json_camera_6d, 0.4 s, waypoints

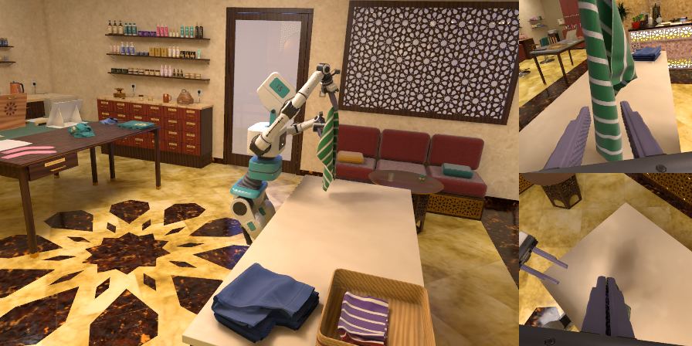R 460 -396 2265, 38 75 54, 34 43 -84, 2. L 442 -238 2503, 3 56 -83, -100 -3 -6, 46. Base. Camera 857, 5 -95 -30
{"right": {"position": [0.460, -0.396, 2.265], "rotation": [0.860, -0.502, 0.088, 0.336, 0.430, -0.838], "gripper": 0.002}, "left": {"position": [0.442, -0.238, 2.503], "rotation": [0.060, -0.829, -0.555, -0.998, -0.035, -0.056], "gripper": 0.046}, "base": [0.000, 0.000, 0.000]}

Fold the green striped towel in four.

{"right": {"position": [0.460, -0.396, 2.265], "rotation": [0.861, -0.501, 0.091, 0.338, 0.429, -0.838], "gripper": 0.000}, "left": {"position": [0.442, -0.238, 2.503], "rotation": [0.060, -0.829, -0.555, -0.998, -0.035, -0.056], "gripper": 0.046}, "base": [0.000, 0.000, 0.000]}
